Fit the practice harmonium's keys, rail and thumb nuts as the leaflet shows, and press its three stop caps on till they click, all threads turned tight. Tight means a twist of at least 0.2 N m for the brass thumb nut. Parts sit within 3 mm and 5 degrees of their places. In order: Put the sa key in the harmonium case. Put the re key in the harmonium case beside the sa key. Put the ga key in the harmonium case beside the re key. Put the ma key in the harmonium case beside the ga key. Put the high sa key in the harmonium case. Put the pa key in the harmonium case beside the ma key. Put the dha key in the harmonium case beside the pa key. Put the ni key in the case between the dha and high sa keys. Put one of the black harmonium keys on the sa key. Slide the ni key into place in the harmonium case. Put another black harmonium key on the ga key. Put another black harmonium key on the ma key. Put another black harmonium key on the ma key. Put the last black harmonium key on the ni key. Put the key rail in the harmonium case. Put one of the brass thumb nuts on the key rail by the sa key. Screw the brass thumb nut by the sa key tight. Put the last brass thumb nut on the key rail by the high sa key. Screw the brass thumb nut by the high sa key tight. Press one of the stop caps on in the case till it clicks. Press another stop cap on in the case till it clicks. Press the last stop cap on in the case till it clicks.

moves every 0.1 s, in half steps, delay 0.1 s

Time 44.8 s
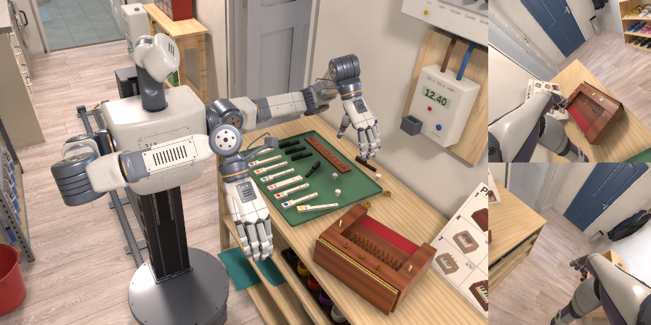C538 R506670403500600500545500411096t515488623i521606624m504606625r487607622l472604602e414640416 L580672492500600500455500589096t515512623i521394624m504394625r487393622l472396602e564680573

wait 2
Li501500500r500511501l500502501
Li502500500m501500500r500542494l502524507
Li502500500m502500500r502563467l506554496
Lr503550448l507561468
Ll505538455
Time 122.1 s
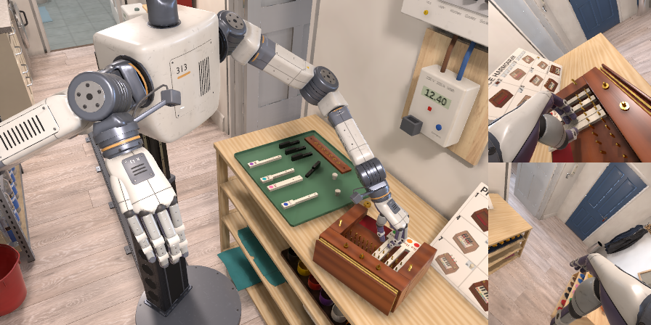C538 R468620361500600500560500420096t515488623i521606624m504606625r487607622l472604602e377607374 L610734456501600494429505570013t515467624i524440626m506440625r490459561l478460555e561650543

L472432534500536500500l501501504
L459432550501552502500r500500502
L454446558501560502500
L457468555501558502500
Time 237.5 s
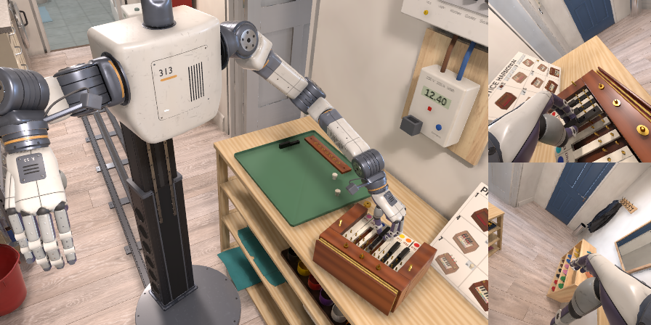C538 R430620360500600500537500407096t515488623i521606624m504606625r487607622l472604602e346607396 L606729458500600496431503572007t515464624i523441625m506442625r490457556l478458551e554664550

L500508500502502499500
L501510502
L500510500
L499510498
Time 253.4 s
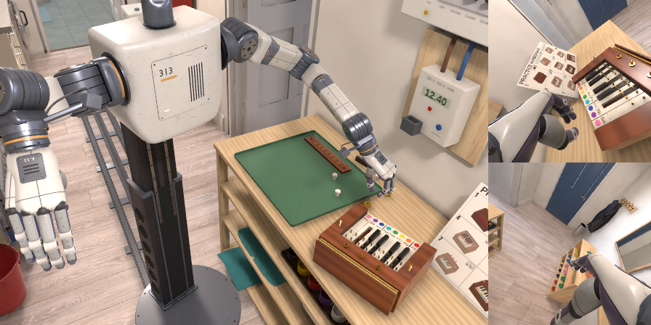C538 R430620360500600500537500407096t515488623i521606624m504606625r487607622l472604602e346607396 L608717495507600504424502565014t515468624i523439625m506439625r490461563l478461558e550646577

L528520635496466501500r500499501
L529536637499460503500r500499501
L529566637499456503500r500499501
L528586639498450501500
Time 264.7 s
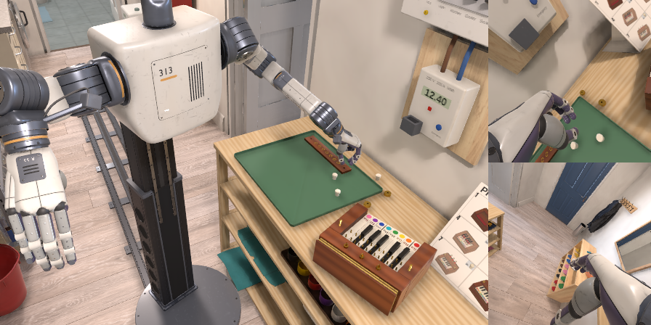C538 R430620360500600500537500407096t515488623i521606624m504606625r487607622l472604602e346607396 L594724542502600503401502484014t515467624i523439625m506439625r490460566l478461559e513652595

L496558645498474501500
L494558646497476499500
L493554644499480498500e473492508
L493550638499484498500e488488509
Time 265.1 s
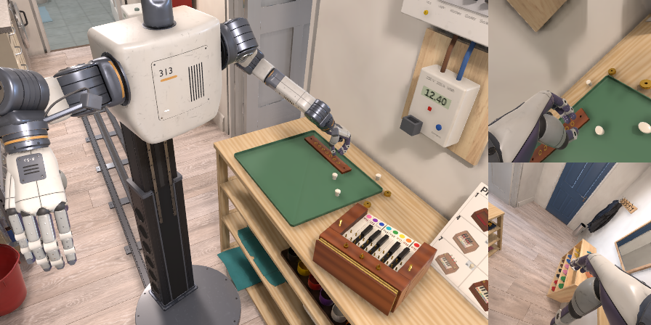C538 R430620360500600500537500407096t515488623i521606624m504606625r487607622l472604602e346607396 L593736572501600502407501464014t515467624i523439625m506439625r490460566l478461559e503651597

L497538621499488498500
L497528598499490498500
L498518567
L497510537500496500500
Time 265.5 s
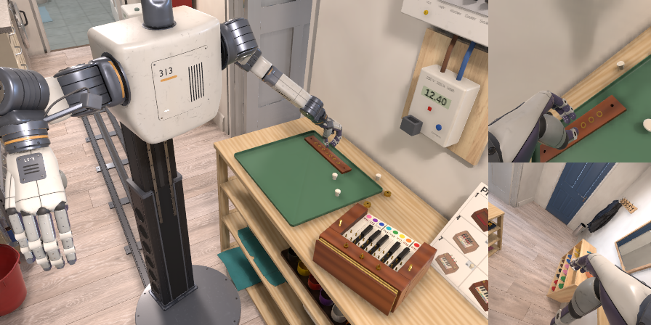C538 R430620360500600500537500407096t515488623i521606624m504606625r487607622l472604602e346607396 L591745597502600501410502456014t515467624i523439625m506439625r490460566l478461559e502649599

L499504515
hold
hold
hold
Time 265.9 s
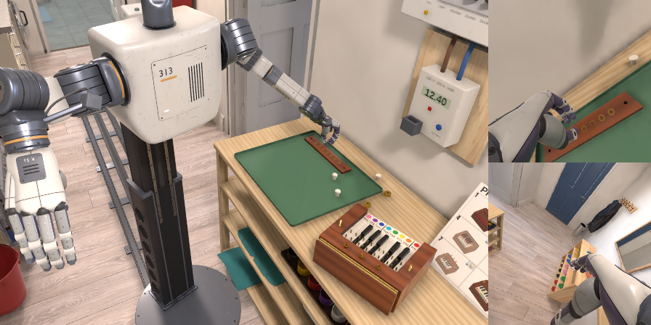C538 R430620360500600500537500407096t515488623i521606624m504606625r487607622l472604602e346607396 L591746602502600501411502454014t515467624i523439625m506439625r490460566l478461559e503648599

L500502500t500507500i500493500m500493500
L500504500t500519500i500481500m500481500
L499508498t500522500i500478500m500478500
L499510498t500516500i500485500
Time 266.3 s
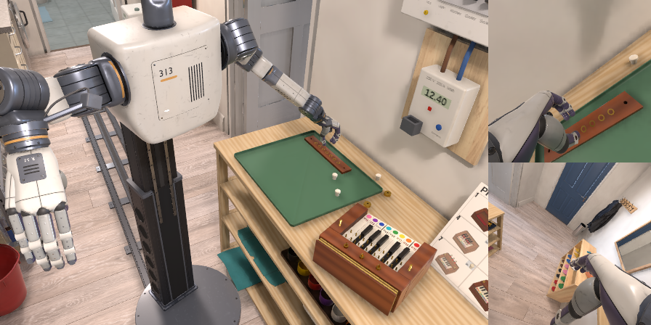C538 R430620360500600500537500407096t515488623i521606624m504606625r487607622l472604602e346607396 L591746602502600501411502454038t515479624i523426625m506426625r490460566l478461559e503649599

L500512500
L501512502
L500514500
L500516500
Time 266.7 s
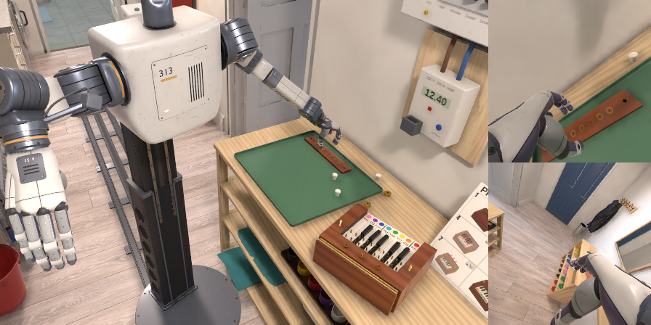C538 R430620360500600500537500407096t515488623i521606624m504606625r487607622l472604602e346607396 L591749602502600501411502454060t515491624i523416625m506415625r490460566l478461559e503650598

L500518500500502500500
L500518500
L500518500
L500518500
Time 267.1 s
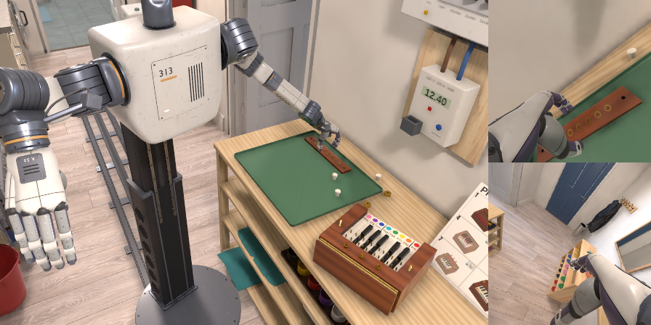C538 R430620360500600500537500407096t515488623i521606624m504606625r487607622l472604602e346607396 L591753602502600501411502455060t515491624i523416625m506415625r490460566l478461559e504653596

L500518500
L499518498
L500518500
L502518499
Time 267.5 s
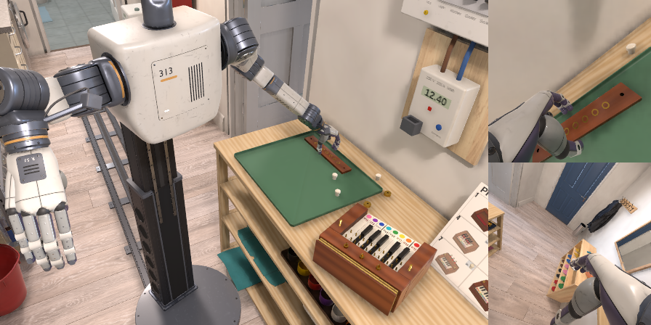C538 R430620360500600500537500407096t515488623i521606624m504606625r487607622l472604602e346607396 L591756602502600501411502455060t515491624i523416625m506415625r490460566l478461559e504656594

L500518500
L500516500
L500510500
hold
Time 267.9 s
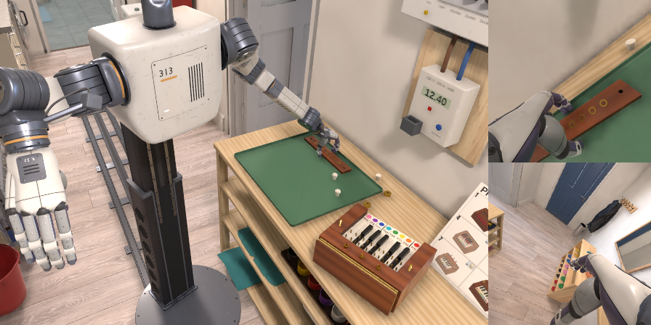C538 R430620360500600500537500407096t515488623i521606624m504606625r487607622l472604602e346607396 L591760602502600501411502455060t515491624i523416625m506415625r490460566l478461559e505658592

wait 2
Lt500494500i500505500m500505500
hold
Li500505500m500505500
Lt500495500i500505500m500505500
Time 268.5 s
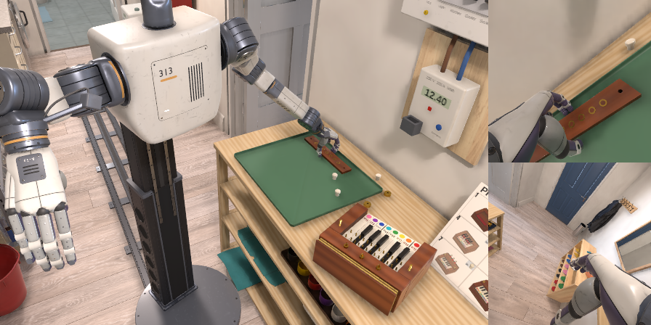C538 R430620360500600500537500407096t515488623i521606624m504606625r487607622l472604602e346607396 L591760602501600501411502455054t515488624i523420625m506419625r490460566l478461559e506658592

Lt500496500m500505500
Lt500496500i500505500m500505500
Lt500496500i500504500m500505500
Lt500499500i500499500m500501500
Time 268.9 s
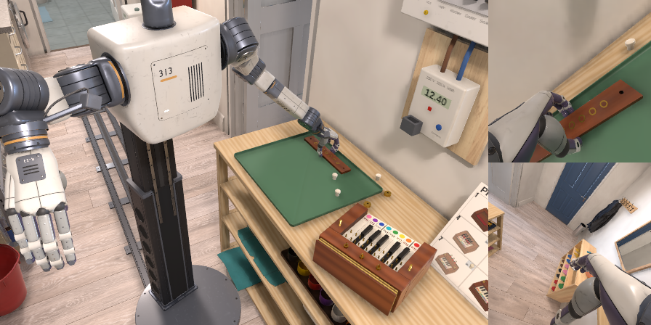C538 R430620360500600500537500407096t515488623i521606624m504606625r487607622l472604602e346607396 L591760602501600501411502455046t515486624i523425625m506425625r490460566l478461559e506658592

Lt501491499i500502500m500502499r500500499l500499499
Lt501484498i500506499m500505498r500500497l501500497
L500500500t502480497i499509499m500508498l501499497
L500488500r500500497
L500468500t501481496i499510498m500510497r500500497l501499498
L501430491m500511497l500500498e483454534
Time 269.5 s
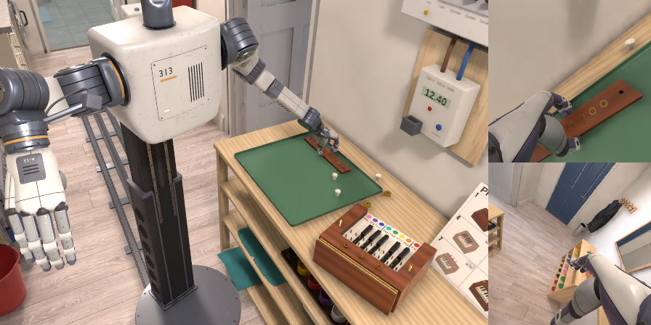C538 R430620360500600500537500407096t515488623i521606624m504606625r487607622l472604602e346607396 L591759602501600501411502455043t515483624i523425625m506425625r490460563l479460556e505658593

L501396476501498497500r500500497l500500498e473438542
L501376446503498492500l500500498e450462526
L500372416506496487500t501480497m499510498r500499497l500499498e424518491
L501378384511494479500e420560460
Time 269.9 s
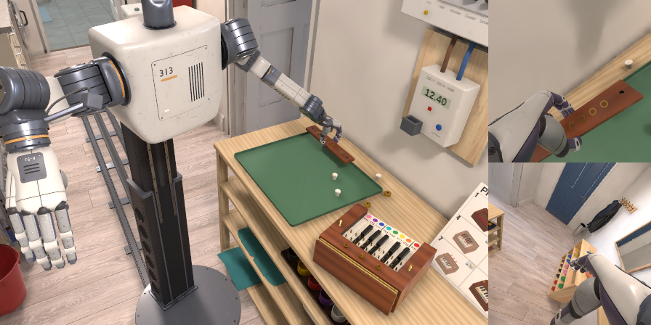C538 R430620360500600500537500407096t515488623i521606624m504606625r487607622l472604602e346607396 L591740597504600502411504454043t515484624i524426625m507426625r490460559l479460554e499649599

L500394365517492472500e443578440
L503430356519492467500r500499498l500499498e466592421
L504466353521492464500e484600403
L504490349519492467500e498600389
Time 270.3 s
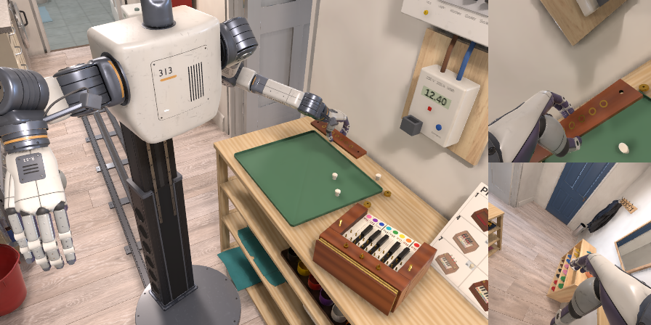C538 R430620360500600500537500407096t515488623i521606624m504606625r487607622l472604602e346607396 L592719572522597513416525451043t515484624i524426625m506426626r490459557l478459552e486663588

L503498347516492470500e511588384
L505502344513492478500e531574392
L505502346509492484500e549558400
L507500350504492494500e568544410
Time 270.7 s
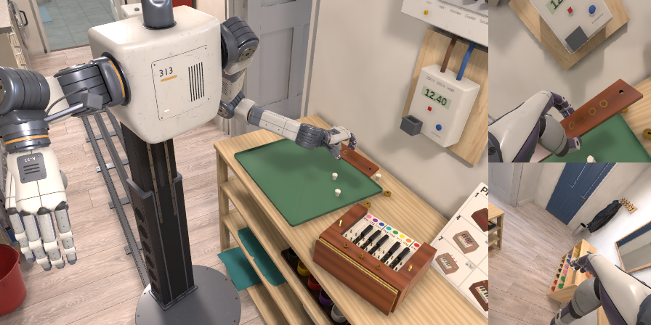C538 R430620360500600500537500407096t515488623i521606624m504606625r487607622l472604602e346607396 L593717542539588527427547451043t515484624i524426625m506426626r490458556l478458551e488681566

L508502353499492503500e571536405
L510500357493494509500e576526402
L509498355487494518500e578516397
L510496357481492524500e569510384
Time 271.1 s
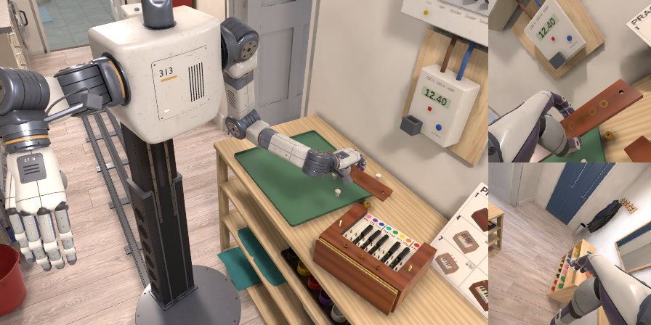C538 R430620360500600500537500407096t515488623i521606624m504606625r487607622l472604602e346607396 L595718511539588529430548447043t515484624i524426625m506426626r490458556l478458551e502689546

L510498359477492528500e553504369
L510498359475492531500e542494364
L510498359474492532500e540480365
L509506368477492528500
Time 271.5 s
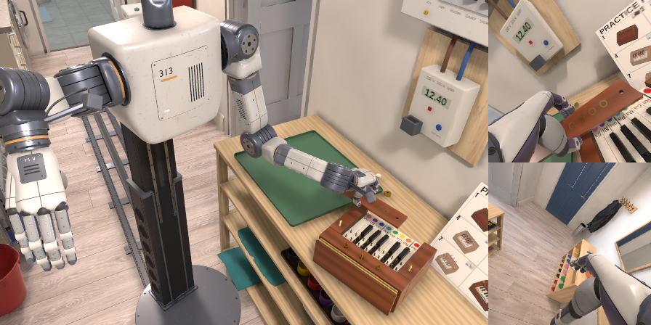C538 R430620360500600500537500407096t515488623i521606624m504606625r487607622l472604602e346607396 L597718481520597517427526437043t515484624i524426625m506426626r490458556l478458551e514690520

L509516379479494523500
L506526404484496515500
L504532432490496508500
L502528465
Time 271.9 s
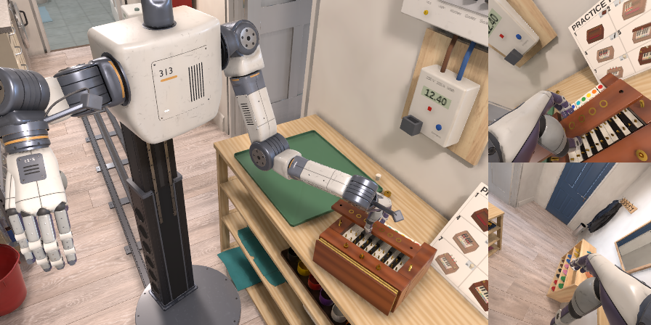C538 R430620360500600500537500407096t515488623i521606624m504606625r487607622l472604602e346607396 L598721456503600503427504432043t515484624i524426625m506426626r490458556l478458551e521683498

L499518487
L499508498
hold
hold
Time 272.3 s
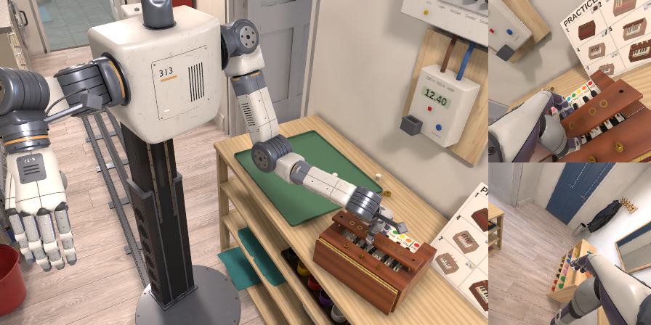C538 R430620360500600500537500407096t515488623i521606624m504606625r487607622l472604602e346607396 L598725451502600502428502431043t515484624i524426625m506426626r490458556l478458551e522681494

hold
hold
L502498499499500503500
L502498499500502504500
L500502500
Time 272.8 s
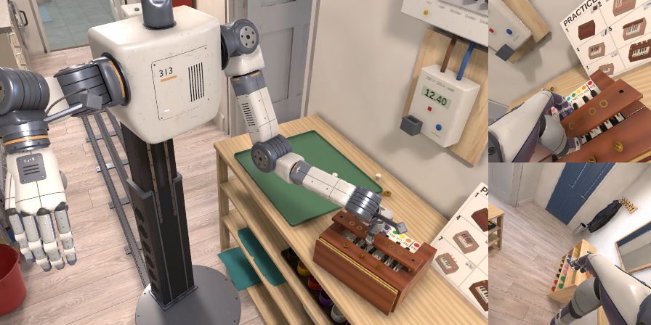C538 R430620360500600500537500407096t515488623i521606624m504606625r487607622l472604602e346607396 L598725451501600501428502431043t515484624i524426625m506426626r490458556l478458551e522681494

L500508500
L500512500
L500510500
L500510500
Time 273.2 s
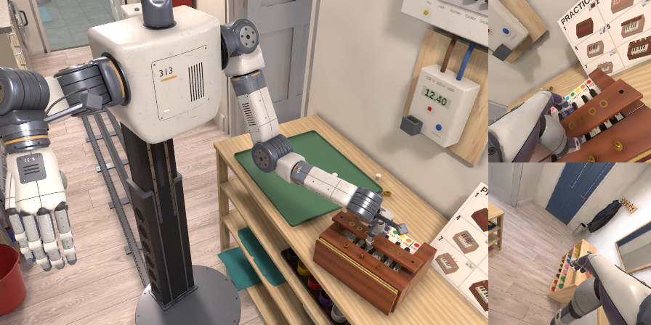C538 R430620360500600500537500407096t515488623i521606624m504606625r487607622l472604602e346607396 L598726451500600502427501431043t515484624i524426625m506426626r490458556l478458551e522681494

L500510500
L500510500
L498510501
L498510501
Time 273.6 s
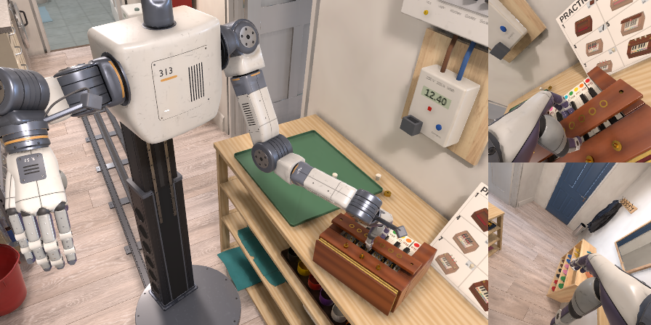C538 R430620360500600500537500407096t515488623i521606624m504606625r487607622l472604602e346607396 L598729451500600501427501431043t515484624i524426625m506426626r490458556l478458551e522681494

L500510500
L502510499
L500510500
L500510500
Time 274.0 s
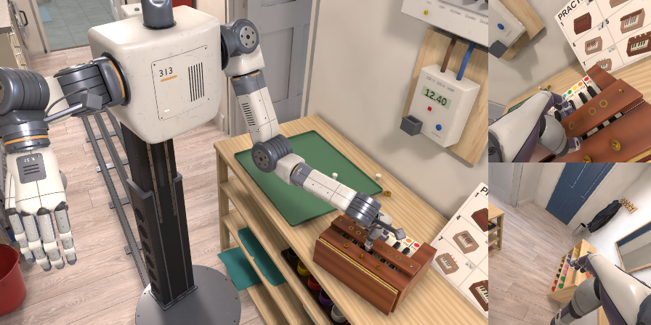C538 R430620360500600500537500407096t515488623i521606624m504606625r487607622l472604602e346607396 L598731451500600501427501431043t515484624i524426625m506426626r490458556l478458551e522681494

L500510500
L500506500
hold
hold
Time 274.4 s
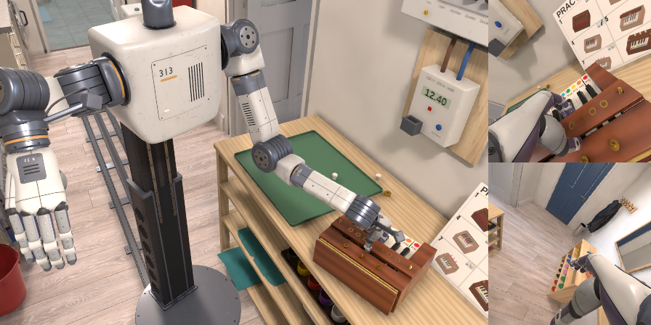C538 R430620360500600500537500407096t515488623i521606624m504606625r487607622l472604602e346607396 L598733451500600501427501431043t515484624i524426625m506426626r490458556l478458551e522681494

Lt501490499i500504500m500505499
Lt500501500i500501500m500501500
Lt500502500i500498500m500498500
Lt500504500i500496500m500496500
Lt500505500i500493500m500491500r500501502l500501501
Li500494500m500493500r500501506l501502505
Lt500501500r500501505l500501504
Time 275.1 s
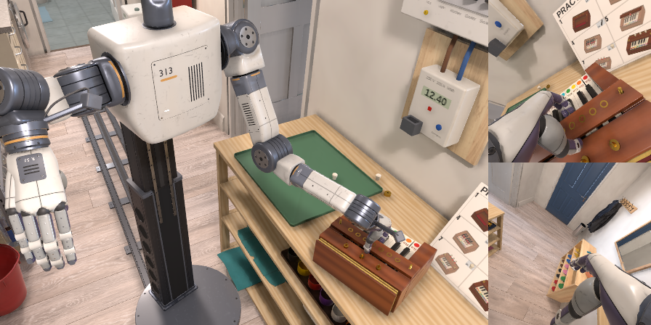C538 R430620360500600500537500407096t515488623i521606624m504606625r487607622l472604602e346607396 L598733451500600501427501431052t515488625i524422625m506421626r490458556l478459551e522681494

Lt500499500l501502504
Lm500501500r500500502l500501504
Ll500501504
L500490500r500500502
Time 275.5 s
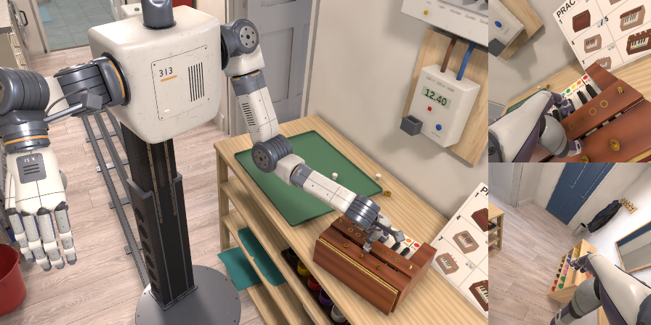C538 R430620360500600500537500407096t515488623i521606624m504606625r487607622l472604602e346607396 L598733451500600501427501431057t515489625i524418625m506417626r490459562l479461556e522681494

L501476502r500500502
L506452510
L513430527500502500500r500500502
L524420553500504500500
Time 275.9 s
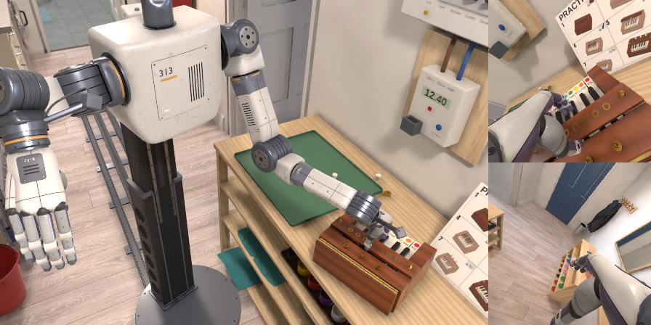C538 R430620360500600500537500407096t515488623i521606624m504606625r487607622l472604602e346607396 L598728452500600501427501431056t515489625i524418625m506418626r490459564l478461559e522681494

L536430578500508500500e523510555
L547454600500510500500e527512571
L554480612500510500500e523512581
L556506620500510500500e523510594
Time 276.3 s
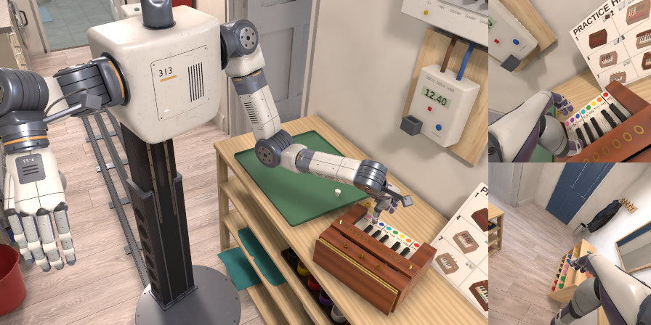C538 R430620360500600500537500407096t515488623i521606624m504606625r487607622l472604602e346607396 L605714466500600501424501435056t515489625i524418625m506418626r490459565l478461559e525684505

L559524621500512500500e521504599
L557544622500512500500e513500596
L557562622499512498500
L558578623501512497500
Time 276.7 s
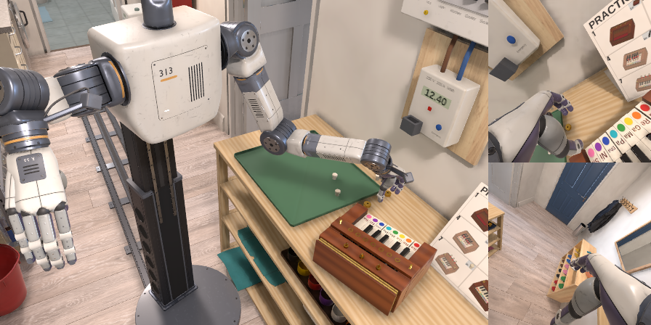C538 R430620360500600500537500407096t515488623i521606624m504606625r487607622l472604602e346607396 L617718491500600501419501441056t515489625i524418625m506418626r490459565l478461559e529685524

L558590623501512497500
L557592622499510498500
L555590620499510498500
L550578607499510498500
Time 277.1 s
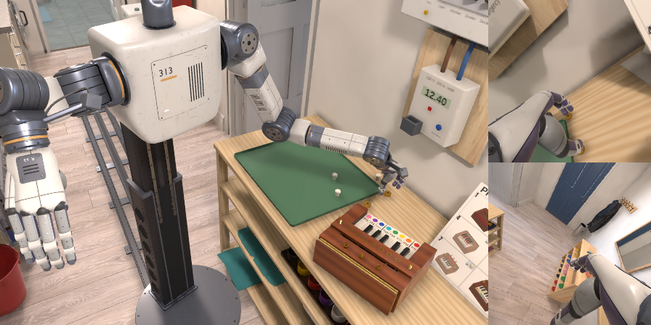C538 R430620360500600500537500407096t515488623i521606624m504606625r487607622l472604602e346607396 L629735517501600501414501449056t515489625i524418625m506418626r490459566l478461559e531683539

L541566591499508498500
L529548566499506498500
L518532540
L509516518
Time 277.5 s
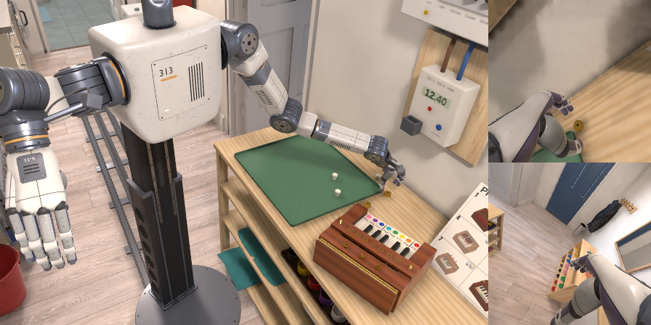C538 R430620360500600500537500407096t515488623i521606624m504606625r487607622l472604602e346607396 L638749536501600501411501454056t515489625i524418625m506418626r490459566l478461559e537678544

hold
hold
hold
hold
L498512501502502499500t500495500i500505500m500506500
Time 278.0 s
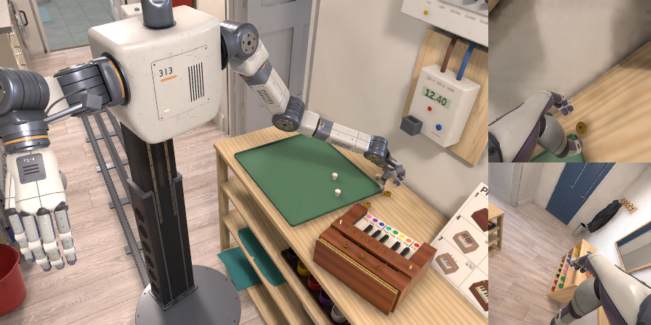C538 R430620360500600500537500407096t515488623i521606624m504606625r487607622l472604602e346607396 L639751538502600501411502454056t515489625i524418625m506418626r490459566l478461559e539678544

L499524498
L499528498i500505500
L501526497t500496500i500503500
L500524500499500498500t500496499m500503499
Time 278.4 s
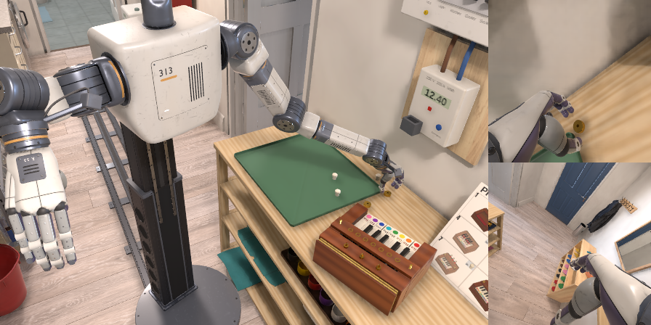C538 R430620360500600500537500407096t515488623i521606624m504606625r487607622l472604602e346607396 L639755538502600501411502455047t515485625i524423625m506424626r490459566l478461559e539677543

L500522500t500498500m500501500
L500518500t500495499i500504500m500503499
L500514500t500500501i500501500m500499500
L500510500t500501500i500499500
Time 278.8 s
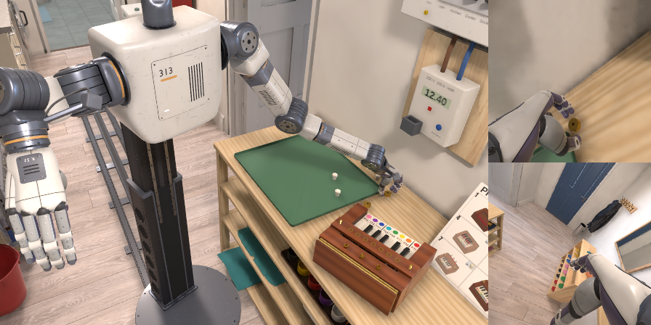C538 R430620360500600500537500407096t515488623i521606624m504606625r487607622l472604602e346607396 L639759538503600501411503455041t515481624i524425625m506426625r490459566l478461559e541677540

Li500498500
hold
hold
Lt500495500i500505500m500505500
hold
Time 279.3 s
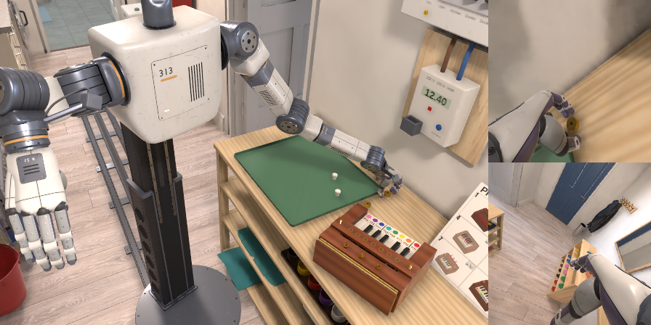C538 R430620360500600500537500407096t515488623i521606624m504606625r487607622l472604602e346607396 L639760538503600501411503455042t515482624i524425625m506425625r490459566l478461559e541677540

Lt500495500i500505500m500505500
Lt500496500i500505500m500505500
Lt500496500i500505500m500505500
Lt500496500i500505500m500505500
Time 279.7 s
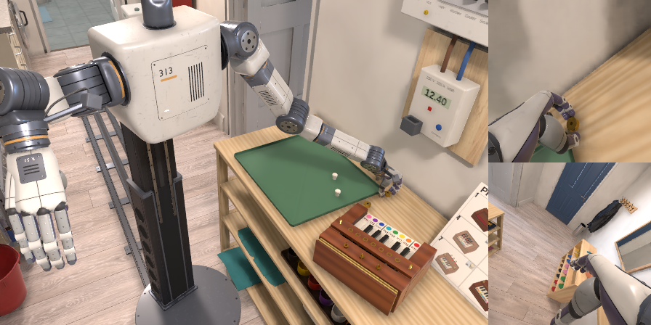C538 R430620360500600500537500407096t515488623i521606624m504606625r487607622l472604602e346607396 L639760538503600501411503455030t515476624i524431625m506431625r490459566l478461559e541677540

Lt500496500i500505500m500505500
Lt500496500i500505500m500505500
Lt500499500i500501500m500501500
Lt501494499i499502499m500502499
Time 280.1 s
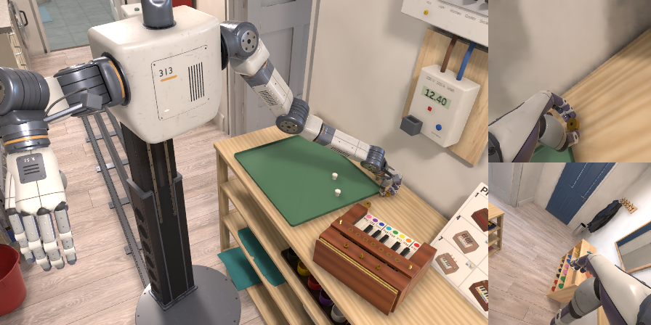C538 R430620360500600500537500407096t515488623i521606624m504606625r487607622l472604602e346607396 L639760538503600501411503455022t515473625i524436626m506436626r490459566l478461559e542677540

Lt501488497i499505498m500504498r500500497l501499498
Lt501485496i499507498m500506497l501499497
L500498500
L500488500t501486496i499508498m500507497r499500497l501500498
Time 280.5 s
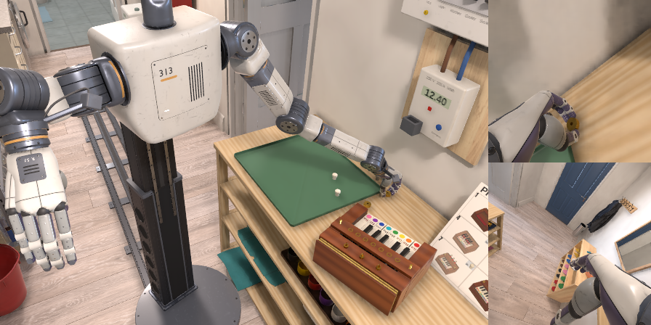C538 R430620360500600500537500407096t515488623i521606624m504606625r487607622l472604602e346607396 L639760538503600501411503455020t515471624i524436625m506437625r491459563l479460557e541677540

L500470500l500500498
L500438500r500500497l500500498
L499410496r500499497l500500498e479502545
L497402482500502500500
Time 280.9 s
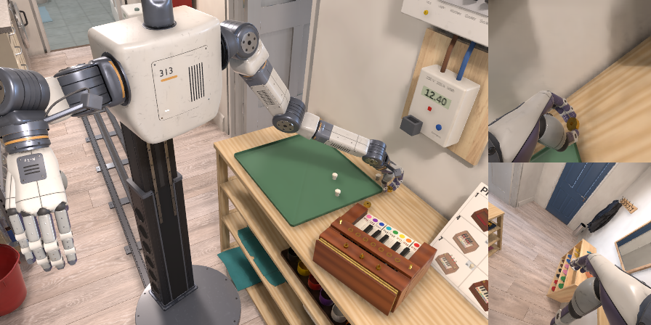C538 R430620360500600500537500407096t515488623i521606624m504606625r487607622l472604602e346607396 L639752538503600501411503455020t515471624i524437625m506437625r490459560l479460554e539678543

L491414460501504502500r500499497l500499498
L486450430501506502500
L483482404501508502500
L478494382499512503500r500499499l500499499
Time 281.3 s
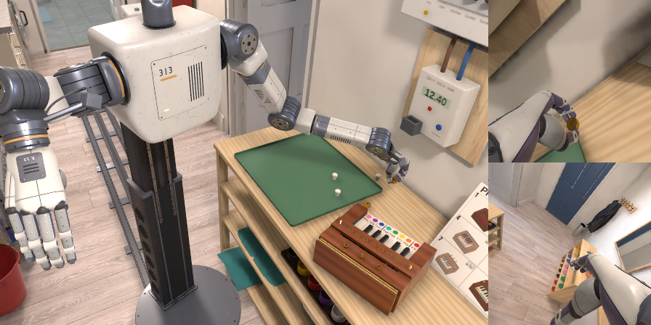C538 R430620360500600500537500407096t515488623i521606624m504606625r487607622l472604602e346607396 L637737528503600502409503458020t515471624i524437625m506437625r490458557l478459552e536678547

L477480372498512501500
L475444366500512500500
L474410364500512500500
L474406364501514502500
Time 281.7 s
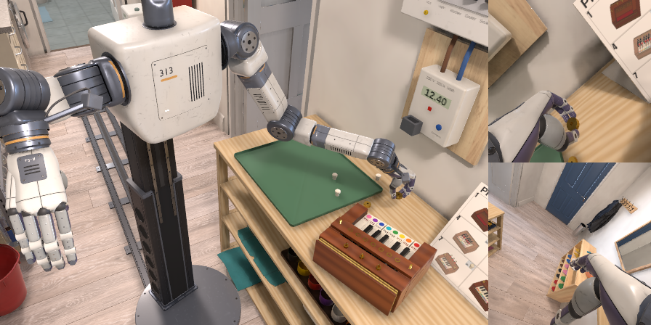C538 R430620360500600500537500407096t515488623i521606624m504606625r487607622l472604602e346607396 L632730502502600501406503465020t515471624i524437625m506437625r490458556l478458551e535681536

L474426364499512503500e520494435
L475460366499512503500
L475488366499512503500
L475504366501514502500
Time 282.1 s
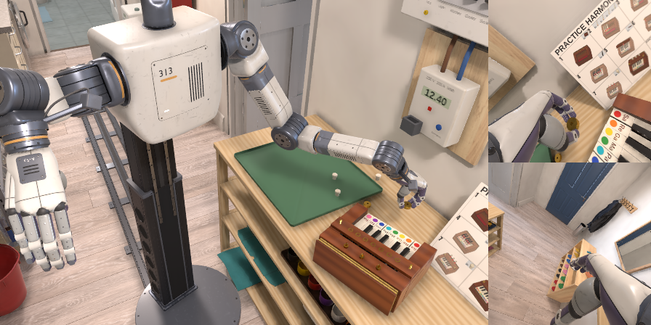C538 R430620360500600500537500407096t515488623i521606624m504606625r487607622l472604602e346607396 L627717474501600501404501474020t515471624i524437625m506437625r490458556l478458551e538680523

L475510366500512500500
L476518370498512501500
L476524374498512501500e516468430
L478528393500510500500e518466440
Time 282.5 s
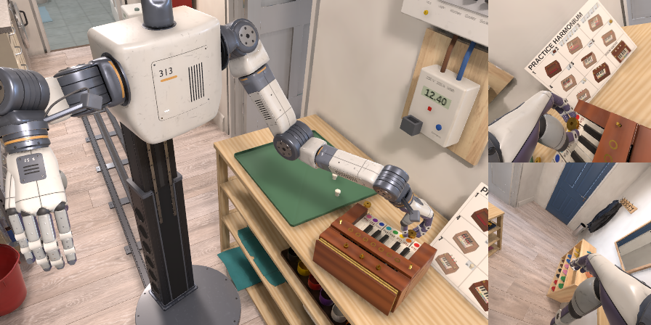C538 R430620360500600500537500407096t515488623i521606624m504606625r487607622l472604602e346607396 L622720446500600501402500482020t515471624i524437625m506437625r490458556l478458551e539677505

L485526416500508500500
L489520444
L493510466498504501500
L496506489
